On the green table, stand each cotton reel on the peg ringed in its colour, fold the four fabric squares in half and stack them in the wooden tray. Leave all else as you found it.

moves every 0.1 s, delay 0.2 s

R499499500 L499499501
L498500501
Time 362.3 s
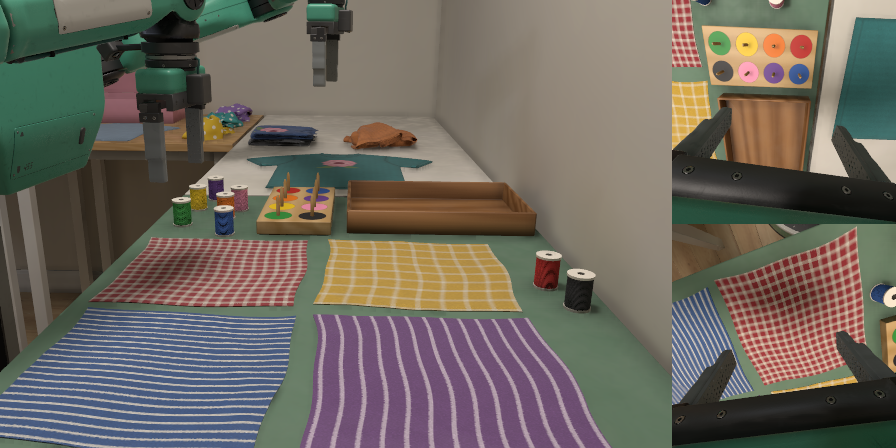C517 R446539450499600500516500599110e400497370 L492517534500600500517500599110e457475619

L497500501500501500497
R499499501 L494502502500503500500
L491503503500504500496
L488505504500505500500
L484507504500506500494
L481508505500508500500
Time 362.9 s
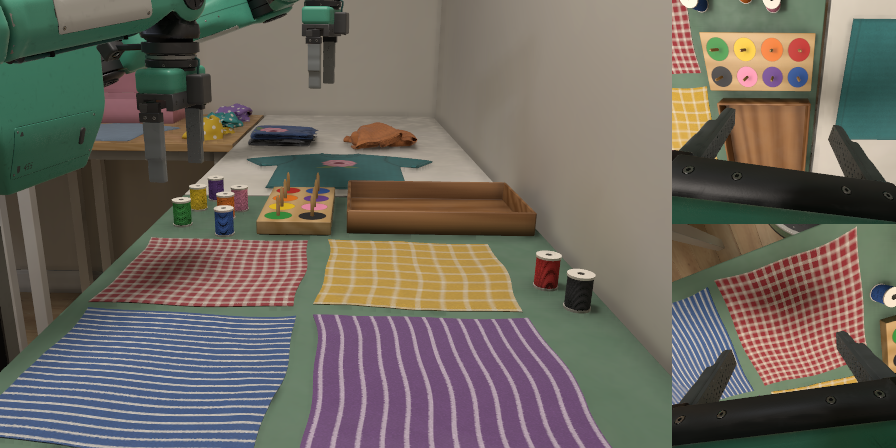C517 R446539450499600500516500599110e400497370 L490518534499600501521500598103e457476621

L479509506500510500494
L477511507499510500500
L476511507499510500494
L476511507500511500500e495504510
L476511506500511500495
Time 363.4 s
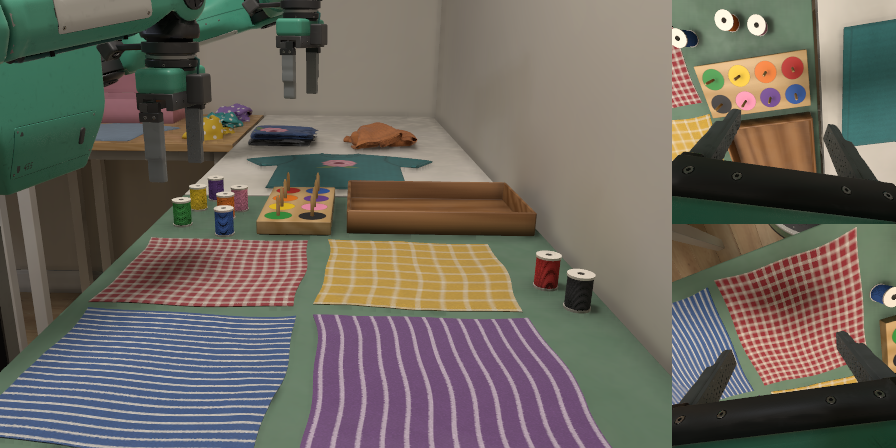C517 R446539450499600500516500599110e400497370 L479524538500600500538500592085e455480628

L475511506500510500500
L476511507500510500494
L476511507500511500500
L476511506500511500494
L476511506500510500500
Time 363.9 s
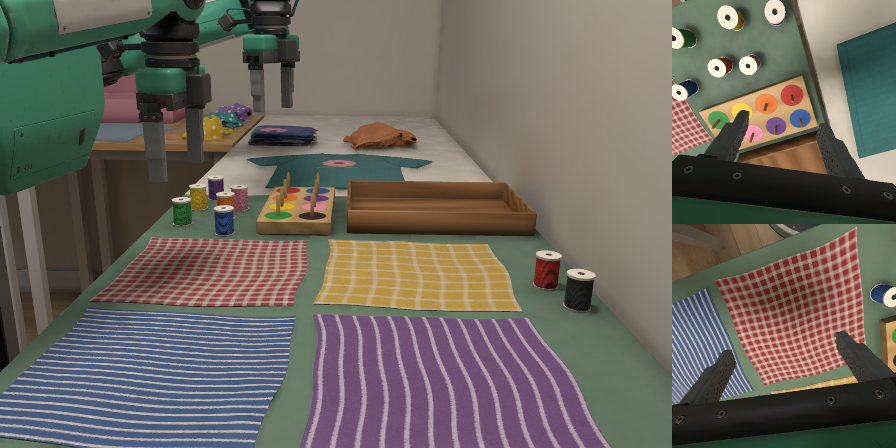C517 R446539450499600500516500599110e400497370 L467530541500600500555500584074e452482633

L476512506500510501495
L476514507500510501500e496505507
L476516507500510500497
L476519506500509500500
L478523505500508500500
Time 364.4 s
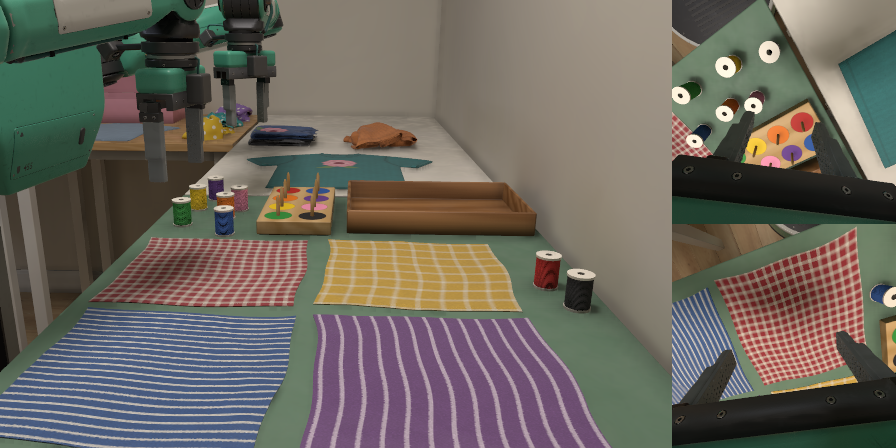C517 R446539450499600500516500599110e400497370 L454537545500600500571500571063e450486638

L481523504500506500500
L483522504500504500500
L486520503500503500500
L489515502500503500497
L492510502500502500497
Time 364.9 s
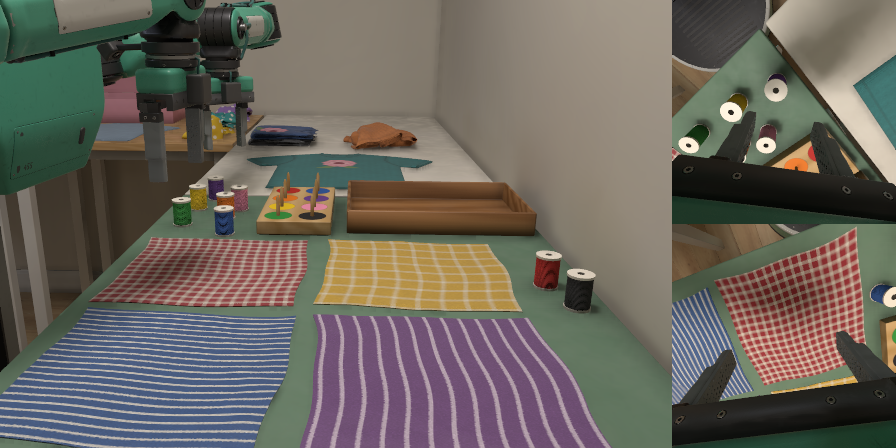C517 R446539450499600500516500599110e400497370 L443550548500600500580500561060e449492641

L495506501
L497503500
L499501500
hold
hold
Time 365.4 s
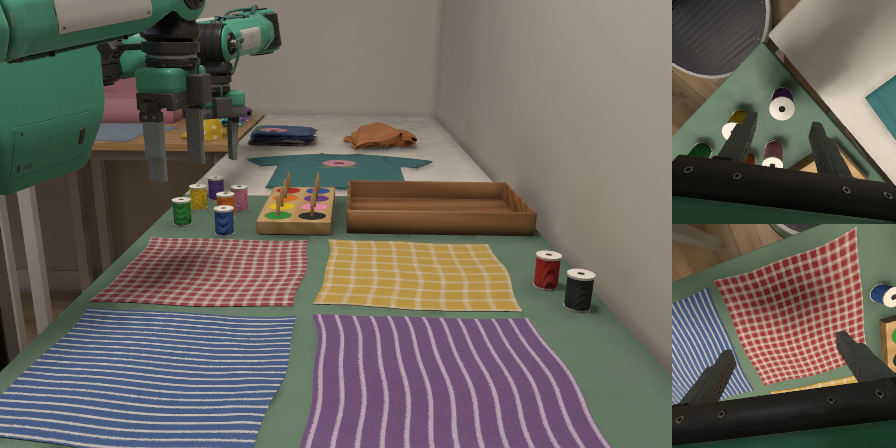C517 R446539450499600500516500599110e400497370 L439555548500600500581500558057e450495641

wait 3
L498499501
hold
hold
L499500500500500500497
L498504500
L497510500
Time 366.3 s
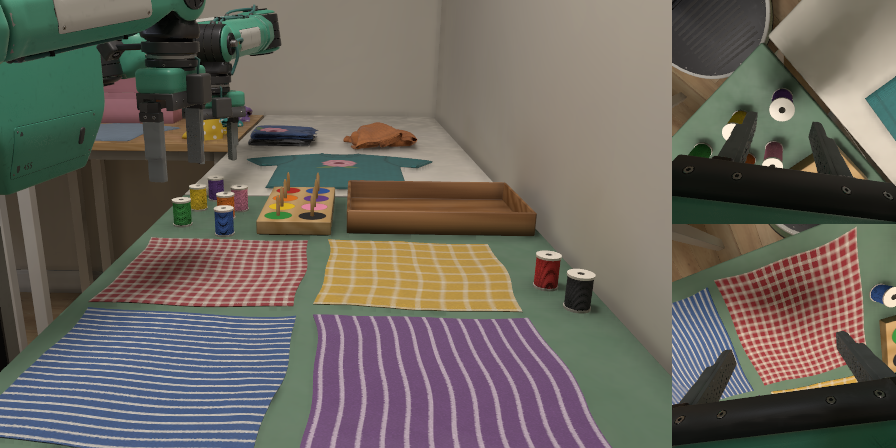C517 R446539450499600500516500599110e400497370 L439555549500600500581500558057e450495641

L497518501500500500496e502508498
L497523501500500500494e502509499
L498525500
L499524500
L499519500
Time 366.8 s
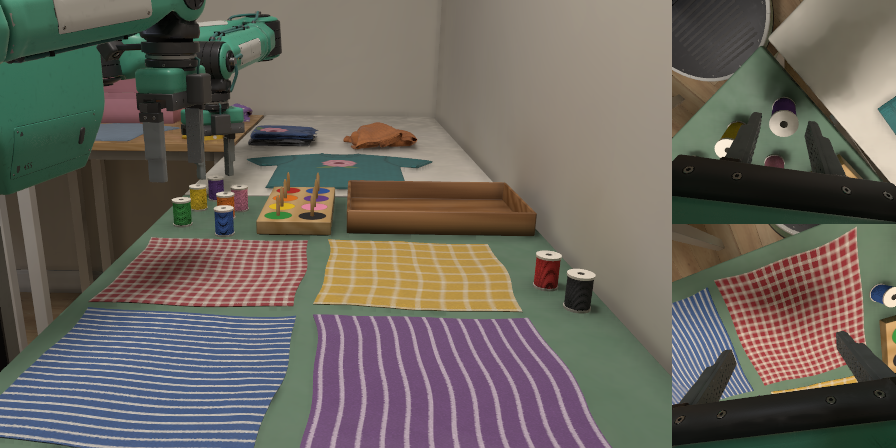C517 R446539450499600500516500599110e400497370 L438565549500600500581500558048e451498640

L499513501
L499507501
hold
hold
L499499500500500500494
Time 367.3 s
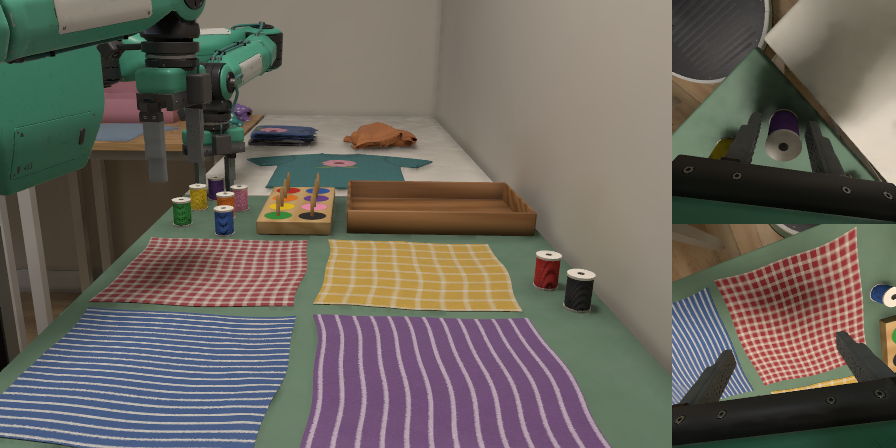C517 R446539450499600500516500599110e400497370 L438573549500600500581500558048e451504640

hold
hold
L500499500500500500494
hold
L499499500500500500494
hold
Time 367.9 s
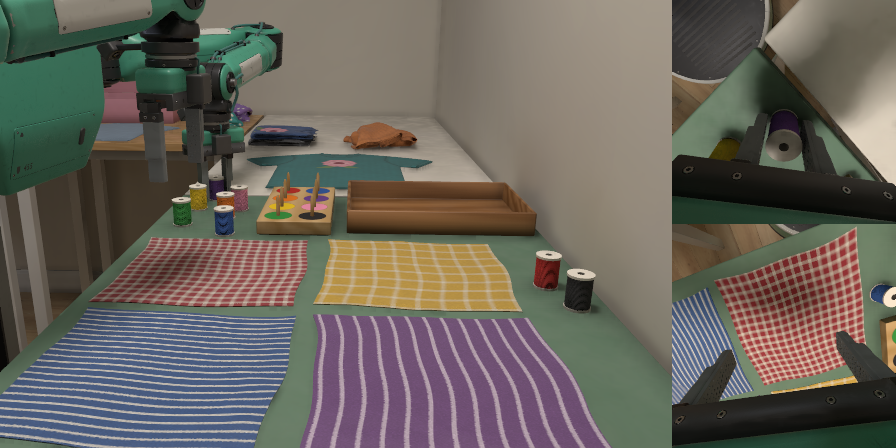C517 R446539450499600500516500599110e400497370 L438573549500600500581501558036e451504640

L499500500500500499494
hold
hold
hold
hold
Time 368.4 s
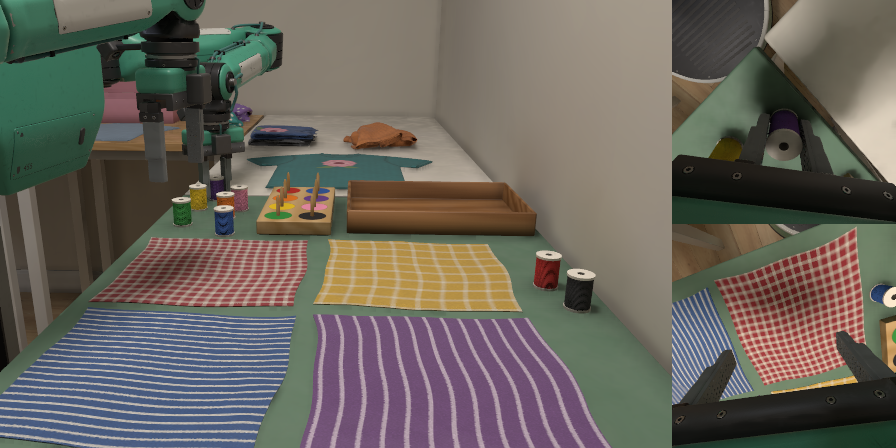C517 R446539450499600500516500599110e400497370 L438572549500600500581500558032e451504640

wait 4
L499497500
L499493500
L499487500
L499482500
L500476500
L500470500
L502466499
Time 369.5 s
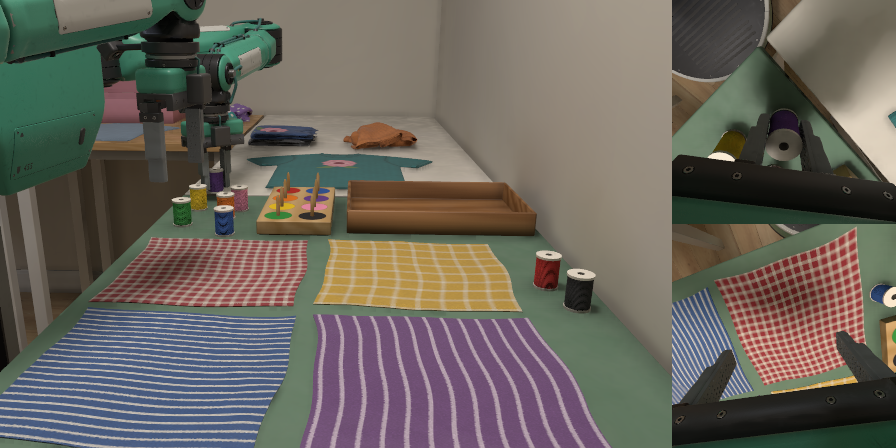C517 R446539450499600500516500599110e400497370 L438567549500600500581500558032e451501640

L506465498e497479499
L515471494
L524479490
L530488488
L533495487
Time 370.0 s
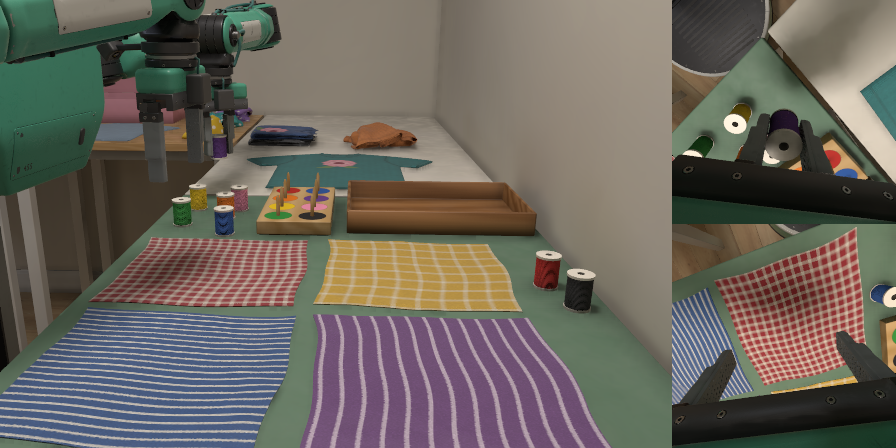C517 R446539450499600500516500599110e400497370 L442550547500600500581500558032e450491640

L533498487
L533498487e510499485
L533499487e510499485
L533499487e510500484
L533499487e510501483
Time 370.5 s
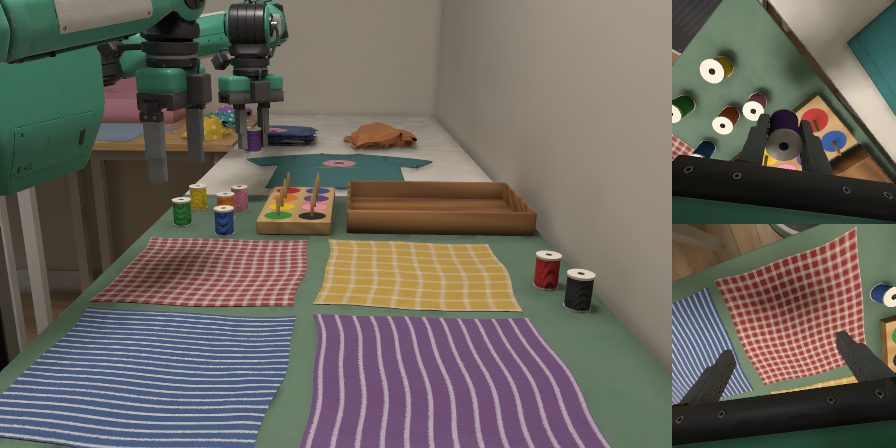C517 R446539450499600500516500599110e400497370 L460547540500600500581500558032e455491633

L533498487
L531498488
L528498489
L523498491
L517499494500500500500
